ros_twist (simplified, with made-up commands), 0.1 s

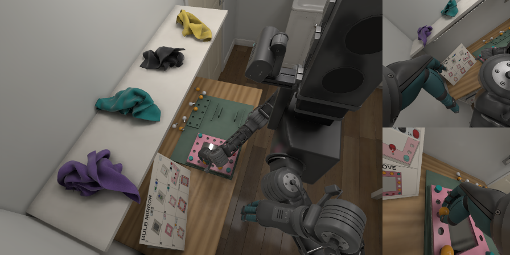R 391 69 75, -1 -1 -100, 87 -50 0, 21, tips 15 28 124, 24 64 125, 6 64 125, -10 43 55. L 72 374 574, 0 0 -100, -100 0 0, 96, tips 15 12 123, 21 -106 124, 4 -106 125, -13 -107 122. Base. Camera 159 537 1250, 28 -47 -84, -93 -36 -11

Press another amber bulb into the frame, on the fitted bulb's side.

right_twist: {linear: {x: 0.002, y: 0.001, z: -0.019}, angular: {x: 0.00, y: 0.00, z: 0.00}}
right_gripper: {position: 0.006}
right_thumb: {thumb_x: 0.000, thumb_y: 0.000, thumb_z: 0.000}
right_index: {index_x: 0.000, index_y: 0.000, index_z: 0.000}
right_middle: {middle_x: 0.000, middle_y: 0.000, middle_z: 0.000}
right_ring: {ring_x: 0.000, ring_y: 0.000, ring_z: 0.000}
left_twist: {linear: {x: 0.000, y: 0.000, z: 0.000}, angular: {x: 0.00, y: 0.00, z: 0.00}}
left_gripper: {position: 0.096}
left_thumb: {thumb_x: 0.000, thumb_y: 0.000, thumb_z: 0.000}
left_index: {index_x: 0.000, index_y: 0.000, index_z: 0.000}
left_middle: {middle_x: 0.000, middle_y: 0.000, middle_z: 0.000}
left_ring: {ring_x: 0.000, ring_y: 0.000, ring_z: 0.000}
cmd_vel: {linear: {x: 0.000, y: 0.000}, angular: {z: 0.00}}
